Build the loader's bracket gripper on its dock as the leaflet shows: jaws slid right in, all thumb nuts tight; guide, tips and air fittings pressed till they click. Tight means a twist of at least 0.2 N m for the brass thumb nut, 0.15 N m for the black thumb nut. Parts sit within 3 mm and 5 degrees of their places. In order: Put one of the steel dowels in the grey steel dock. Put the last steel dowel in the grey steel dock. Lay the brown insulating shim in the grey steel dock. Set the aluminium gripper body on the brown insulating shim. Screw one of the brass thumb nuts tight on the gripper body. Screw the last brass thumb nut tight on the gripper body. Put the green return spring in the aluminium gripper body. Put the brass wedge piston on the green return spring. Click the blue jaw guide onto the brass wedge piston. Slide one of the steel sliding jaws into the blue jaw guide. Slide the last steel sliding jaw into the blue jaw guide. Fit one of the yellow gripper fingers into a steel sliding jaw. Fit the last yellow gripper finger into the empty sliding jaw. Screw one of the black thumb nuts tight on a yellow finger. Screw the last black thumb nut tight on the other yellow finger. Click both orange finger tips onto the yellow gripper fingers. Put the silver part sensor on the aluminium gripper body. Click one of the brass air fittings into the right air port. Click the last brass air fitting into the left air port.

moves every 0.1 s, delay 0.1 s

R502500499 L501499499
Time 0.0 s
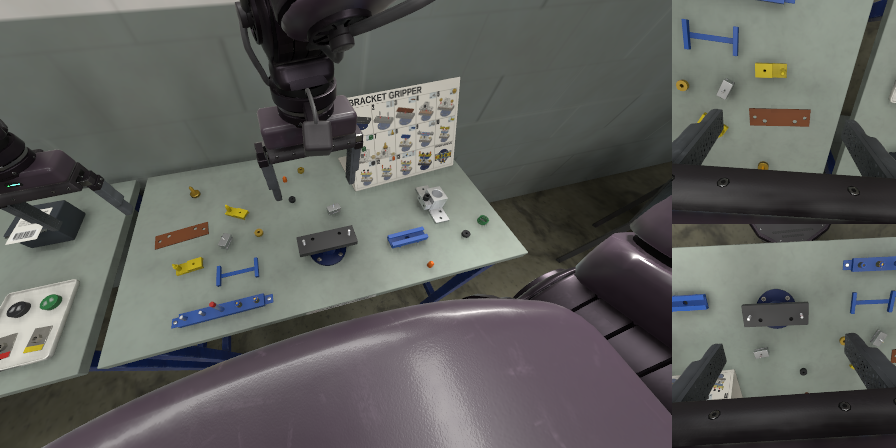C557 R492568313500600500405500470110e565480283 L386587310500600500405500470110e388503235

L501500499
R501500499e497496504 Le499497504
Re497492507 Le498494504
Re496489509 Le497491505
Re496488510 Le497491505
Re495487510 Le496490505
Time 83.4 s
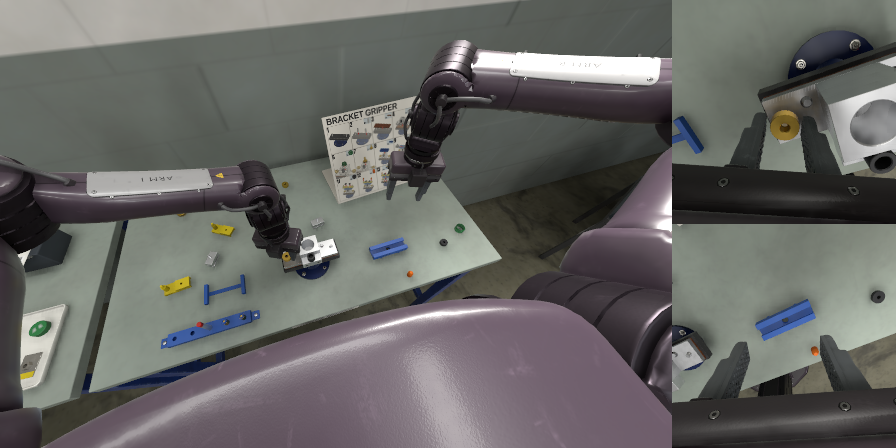C557 R544613345500600500600500496065e604528305 L465647318501600500600499508031e407547284

L500499499500446500500e497512498
L499499499500446500500
L499500499500445500500e500506500
L499500498500445500500e503501502
L500499498500446500500e503500502
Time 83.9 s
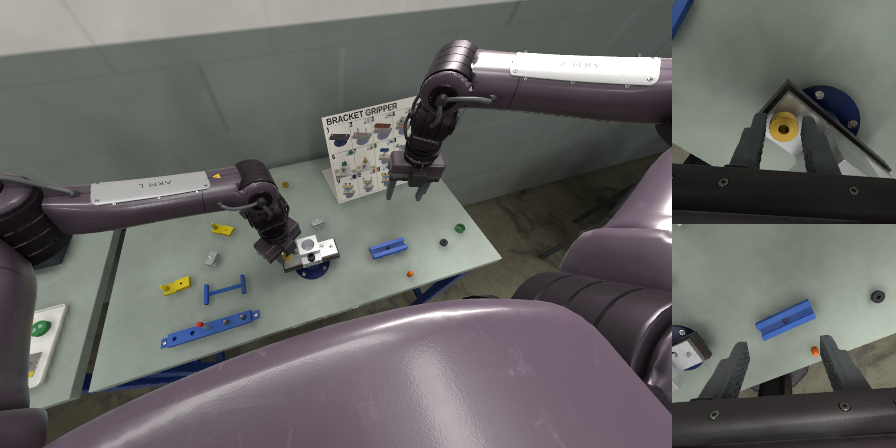C557 R544613345500600500600500496065e604528305 L465647318500600500543500590031e405551283

L500499499500446500500e503500502
L500500499500446500500e502504501
L499499499500446500500e503500502
L499499498500446500500e500500500
L500499499501446500500e503498502
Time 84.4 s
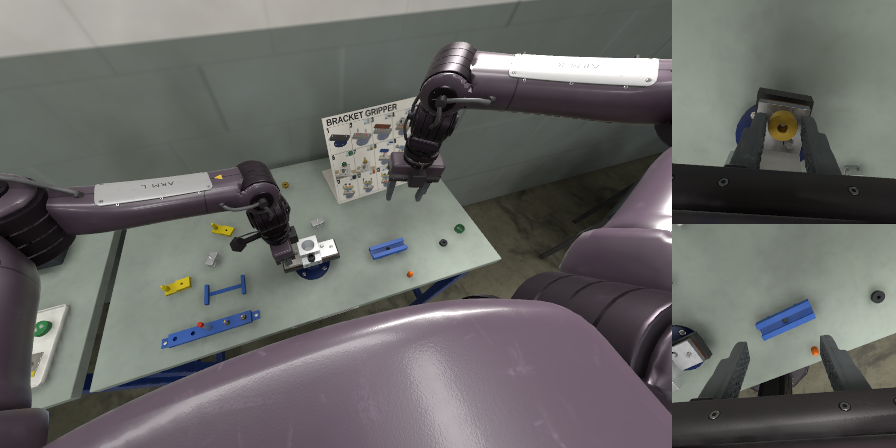C557 R544613345500600500600500496065e604528305 L465647318500600500435500576031e406551283

L499500498500446500500
L499499499500446500500e500500500
L499500498500458500468e503497502
L500498499500480500500
hold
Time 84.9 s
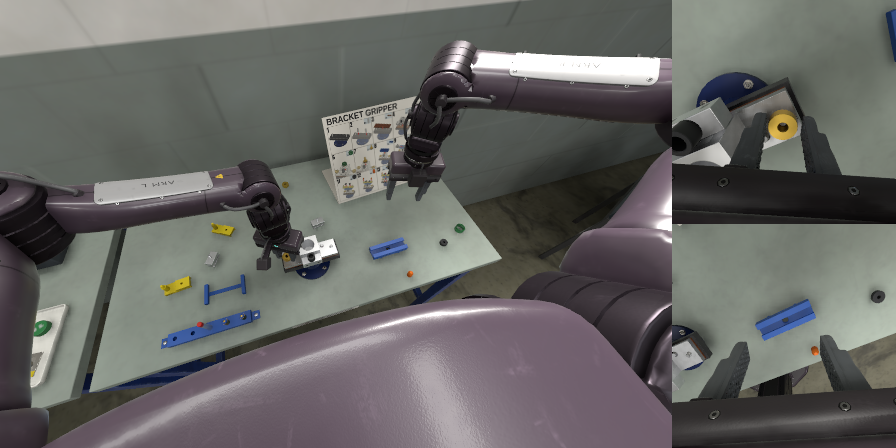C557 R544614345500600500600500496065e604528305 L465648318499600500401499517031e406552283

hold
hold
hold
L499499499501513500500
L499499499501535500500
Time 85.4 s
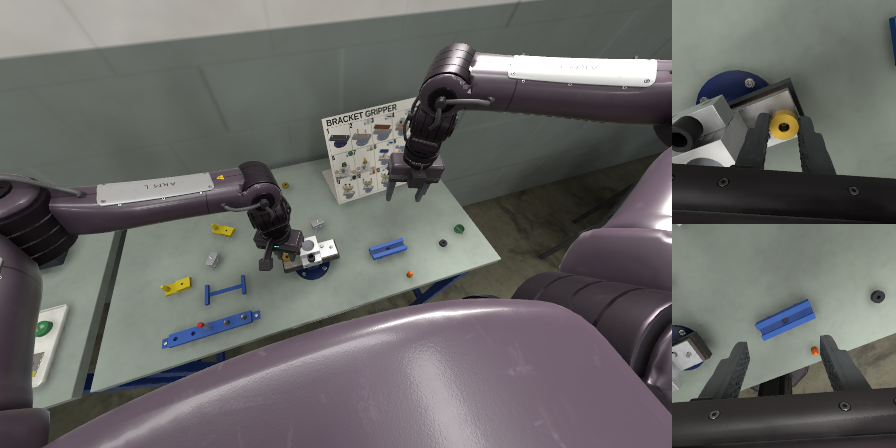C557 R544614345500600500600500496065e603528305 L465648318500600500403499525026e406551283

L499499499500549500500e504487503
L499499499500553500500
L499499499500554500500e506484503
L499499499500555500500
L499499499500555500500
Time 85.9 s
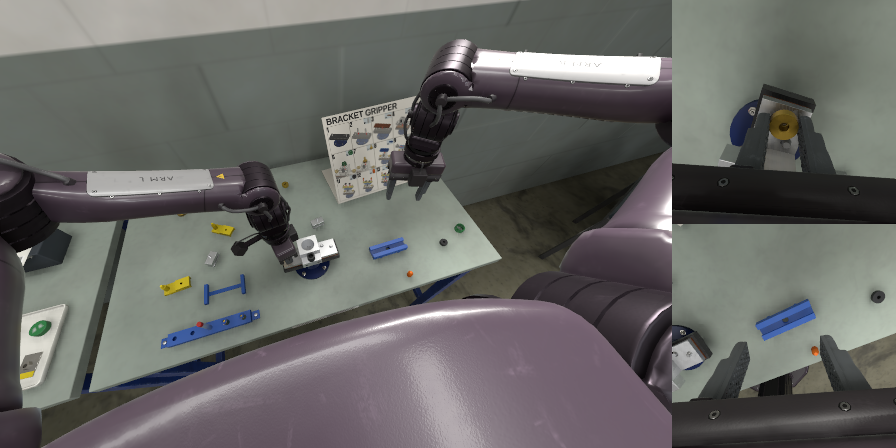C557 R544613345500600500600500496065e603528305 L465647318500600501469500595025e408543285

L499499499500554501500e508486503
L499499499500554501500
L499499499500554500500e511483503
L499499499500554500500
L499499499500554500500
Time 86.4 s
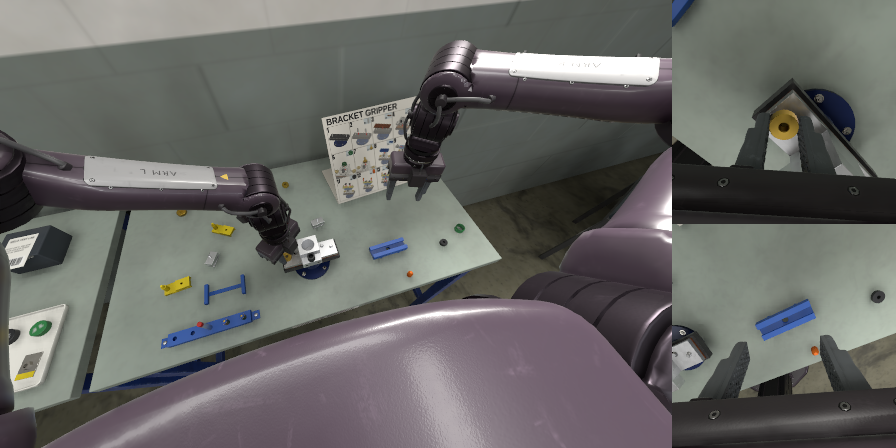C557 R544613345500600500600500496065e603528305 L465648318501600500566500575025e413534286

L499499499500555500500e513484502
L499499499501555501500
L499499499501554501500e507492501
L499499499500554500500e501502501
L499499499500554500500e502501501
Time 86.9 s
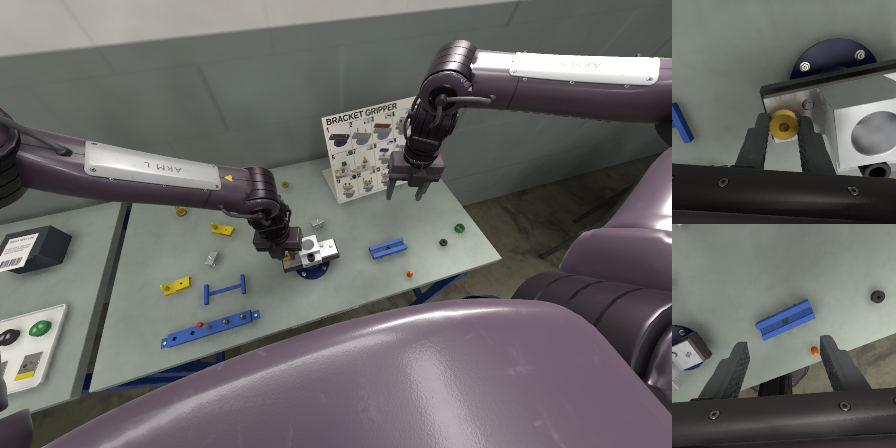C557 R544613345500600500600500496065e603528305 L465647317500600500598500481025e417529286

L499499499500554500500e502501501
L499499499500554500500e502501501
L499499499500555500500e503499501
L499499499500555500500e502500501
L499499499500555500500e501502501
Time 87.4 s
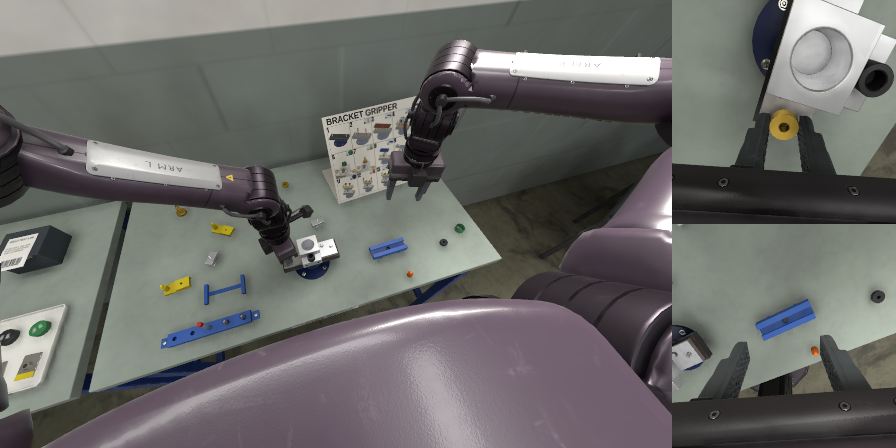C557 R544613345500600500600500496065e603528305 L465647317500600499533500406025e417528286

L499499499500555500500e502501501
L499499499500555500500e502501501
L500499499500556500500e504497501
L500499499500556500500
L500499499500544500500
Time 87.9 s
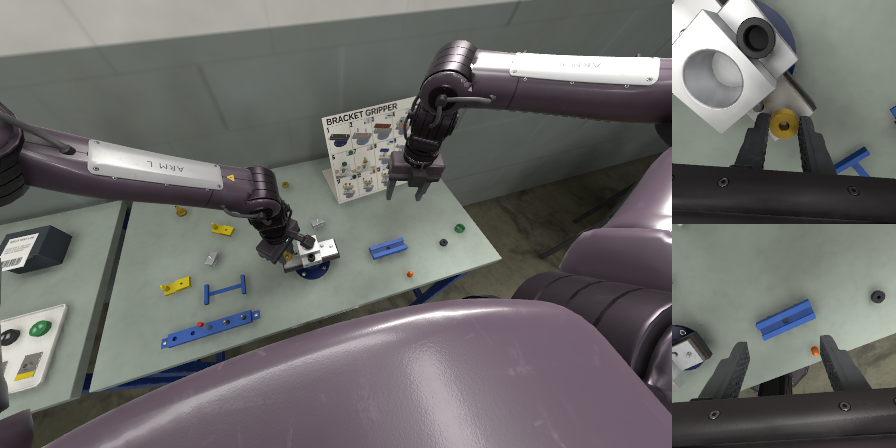C557 R544613345500600500600500496065e604528305 L465647318499600500430500429027e420526287

L500499498500522500500
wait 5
L500500498
hold
hold
L500500498500511500500
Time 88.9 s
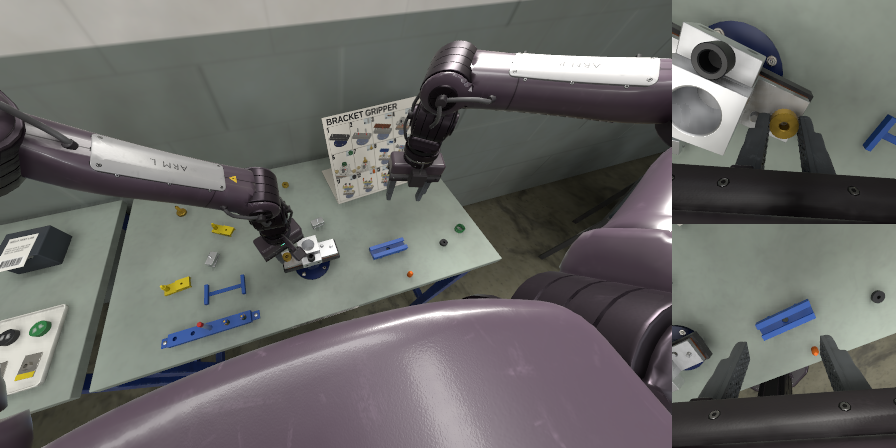C557 R544613345500600500600500496065e604528305 L465647318499600500422499437025e421525287

L500500498500520500500
L499500498500516500500
hold
hold
L499500499500502500510
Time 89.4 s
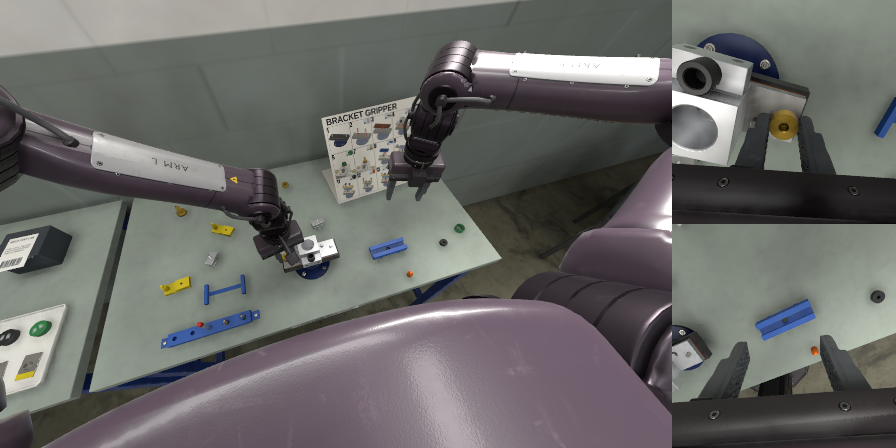C557 R544613345500600500600500496065e603528305 L465647317499600500412500452025e422523287

L499500499500502500508
hold
hold
hold
hold
hold
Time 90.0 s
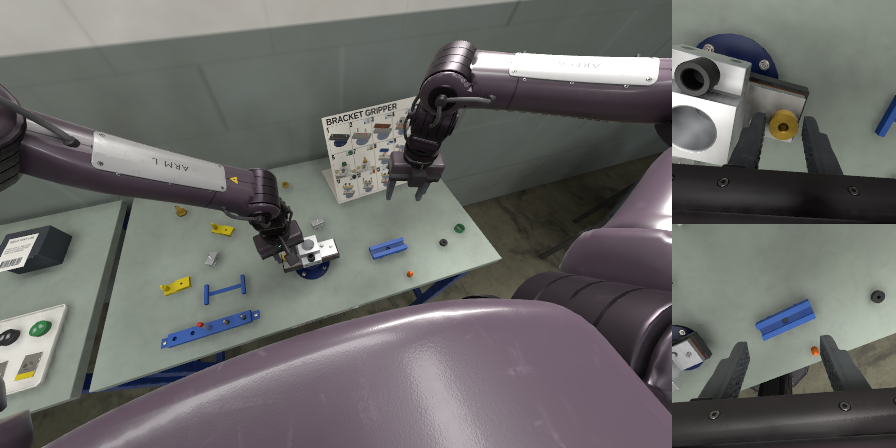C557 R544613345500600500600500496065e603528305 L465648318499600500411499454033e423524287

hold
L500491498
L500482498
L499474499
L497471499500498500500
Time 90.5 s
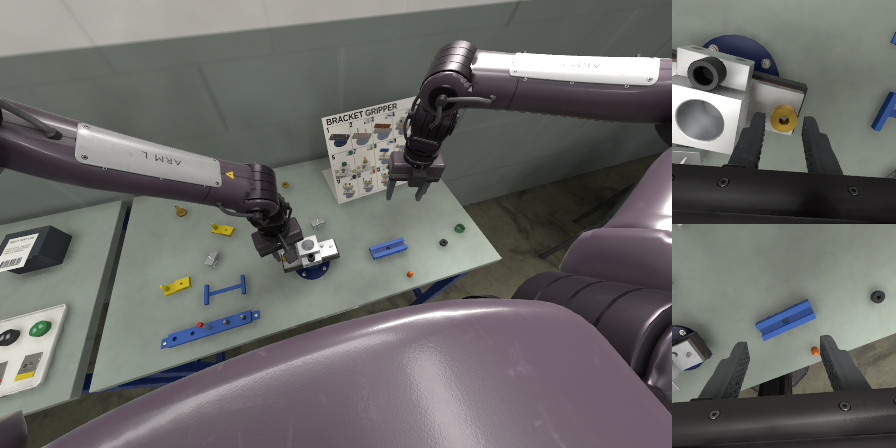C557 R544613345500600500600500496065e603528305 L465639318499600500411500454033e421519284

L489475501500489500500
L479482504500479500507
L470494507500472499500
L466504509500467499500
L465508508500465500500e476519495
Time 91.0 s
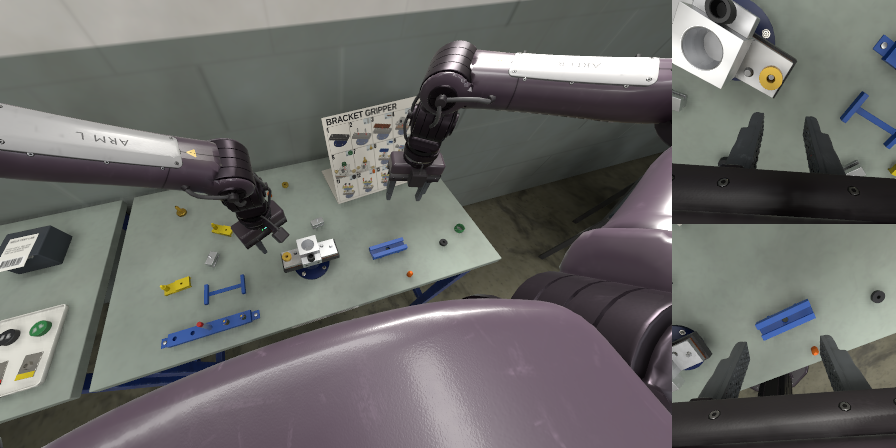C557 R544613345500600500600500496065e603528305 L453634321500600500438500422040e411517279

L466507508500465500500e470527493
L465507508500465500500e471529492
L464507508500465500500e474529491
L465507508500465500500e479525491
L465508507500465500500e486518493
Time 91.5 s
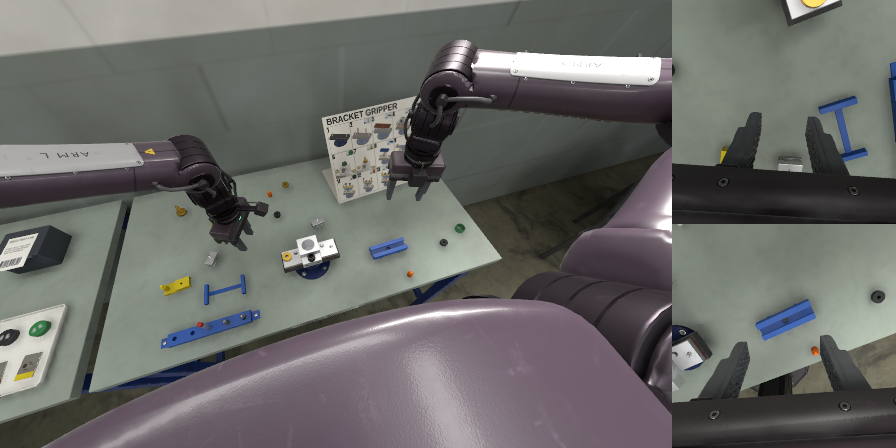C557 R544613345500600500600500496065e604528305 L432639326500600499508499400040e396531273

L465508508500465500500e489516494
L466507509500465500500e491515495
L465507508500465500500e493513496
L465507508501465500500e495512497
L466507508501465501500
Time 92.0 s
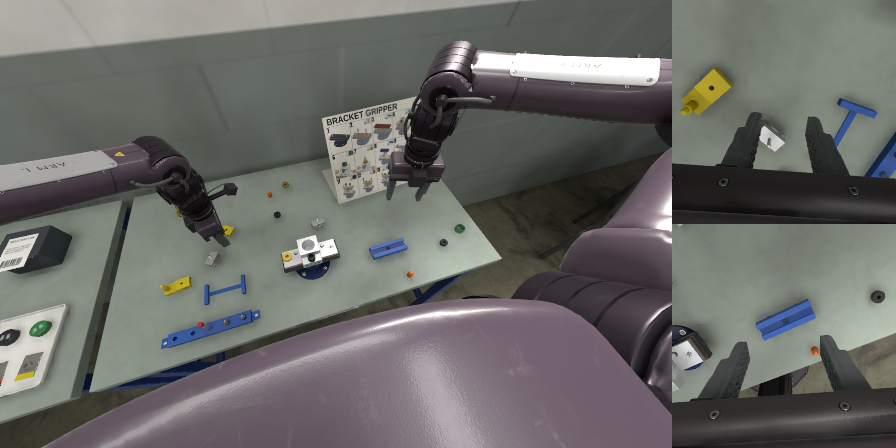C557 R544613345500600500600500496065e604528305 L414643331501600500564499423040e390539269

L466507508500465501500
L465506509500465500500
L465507508500465500500
L466507508501465500500
L466507508501466500500
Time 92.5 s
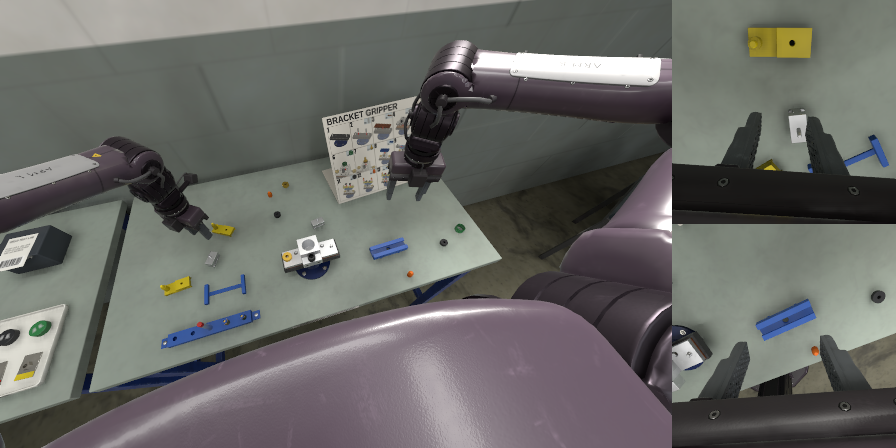C557 R544613345500600500600500496065e604528305 L395647336501600500598499482040e389546268

L468507507500468501500
L472508506500471501500
L480508505500479500500
L487507502500487500500
L495504500501494501500
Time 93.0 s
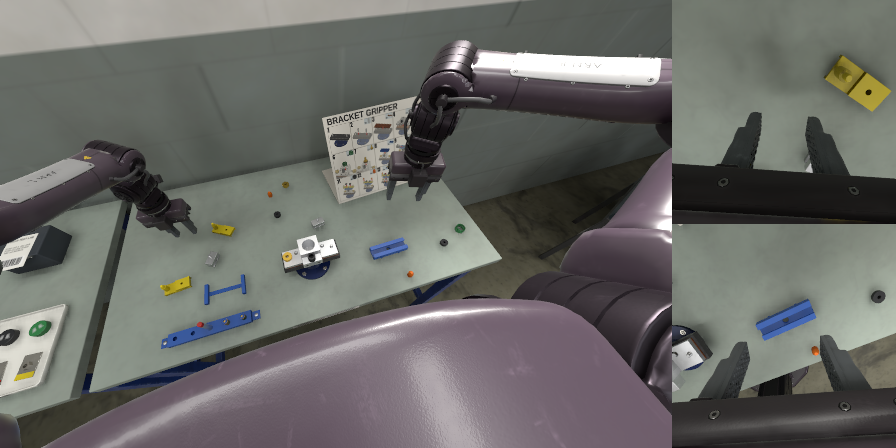C557 R544613345500600500600500496065e604528304 L381652340501600500596499529040e392552272

L499501499
hold
L500499499500500500500
hold
hold
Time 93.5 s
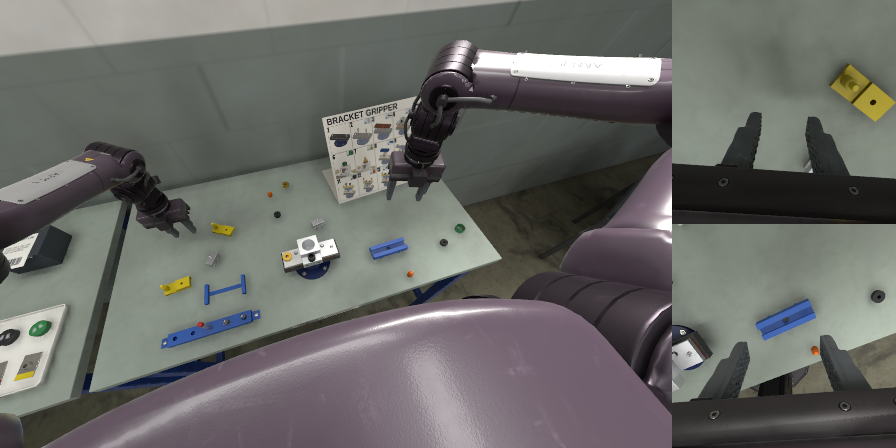C557 R544613345500600500600500496065e604528305 L381652340500600500595500530040e392553272

L501499498
hold
B501500496
L500499498 B503500486
B505501473
B508502459
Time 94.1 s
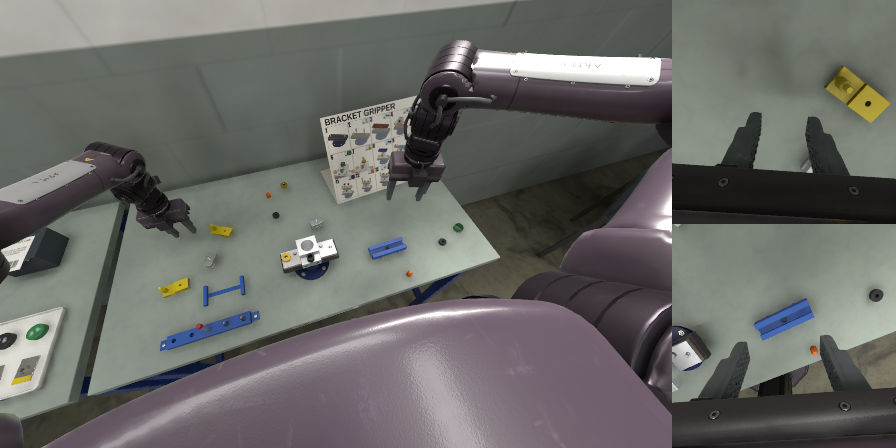C557 R544613345500600500600500496065e605528304 L381652340500600500595500530040e393553274

B510503448
B512503439
B513503433
B514504429
B514504429
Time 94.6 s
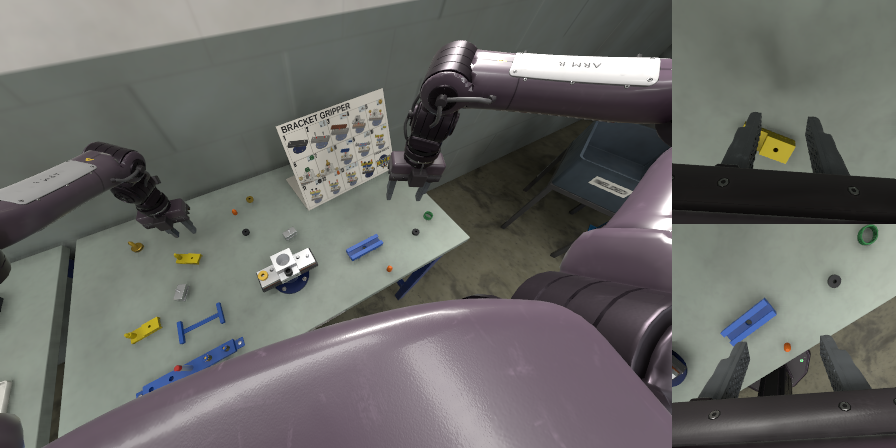C557 R544613345500600500600500496065e606528302 L382652340500600500595500530040e393553276

B513503432
B512502438
B511502447
B508502458
B505502472
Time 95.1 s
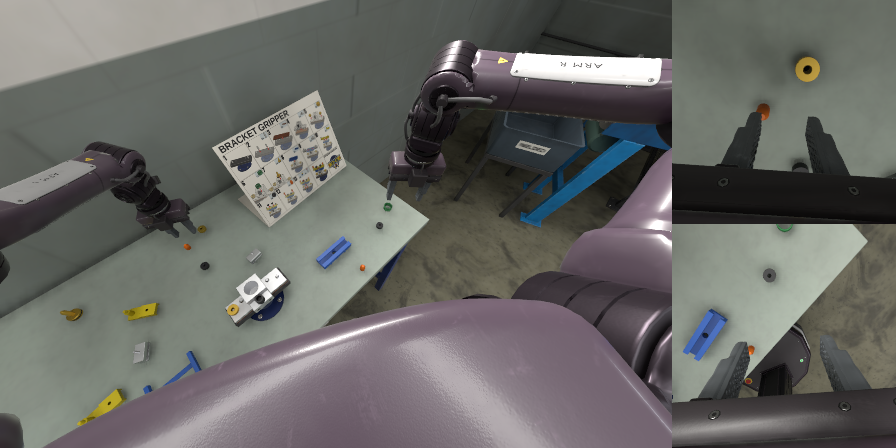C557 R544613344500600500600500496065e605528303 L381652340500600500595500530040e392553273

B503501486
hold
hold
hold
hold
